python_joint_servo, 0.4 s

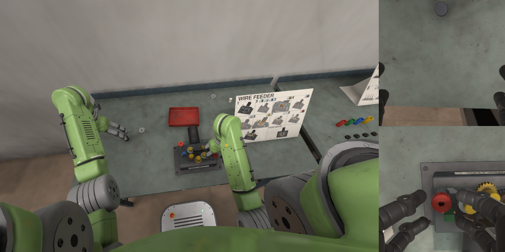R joints -5 -45 65 93 121 147 36, 347 -174 146, 0 0 -100, 1 100 0, 33, tips 18 -24 146, 18 24 146, -18 24 146, -18 -24 146. L joints 16 -22 89 45 121 146 -165, 467 311 222, 0 0 -100, 0 -100 0, 126, tips 18 74 147, 18 -74 147, -18 -74 147, -18 74 147. Torso joints 845. Base. Head -8 58. Camera 100 -9 827, 52 -7 -85, -14 -99 0
right.servo_j([-0.087, -0.792, 1.130, 1.617, 2.111, 2.557, 0.636])
right.gripper.move(0.033)
right.move_thumb(0.018, -0.024, 0.146)
right.move_index(0.018, 0.024, 0.146)
right.move_middle(-0.018, 0.024, 0.146)
right.move_ring(-0.018, -0.024, 0.146)
left.servo_j([0.286, -0.387, 1.557, 0.782, 2.120, 2.550, -2.879])
left.gripper.move(0.126)
left.move_thumb(0.018, 0.074, 0.147)
left.move_index(0.018, -0.074, 0.147)
left.move_middle(-0.018, -0.074, 0.147)
left.move_ring(-0.018, 0.074, 0.147)
torso.move(0.845)
base.move(0.000, 0.000, 0.000)
head.move(-0.141, 1.012)

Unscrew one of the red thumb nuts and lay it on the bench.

right.servo_j([-0.088, -0.768, 1.092, 1.619, 2.133, 2.530, 0.659])
right.move_index(0.018, 0.025, 0.147)
right.move_middle(-0.018, 0.025, 0.147)
right.move_ring(-0.018, -0.025, 0.147)
head.move(-0.143, 1.009)
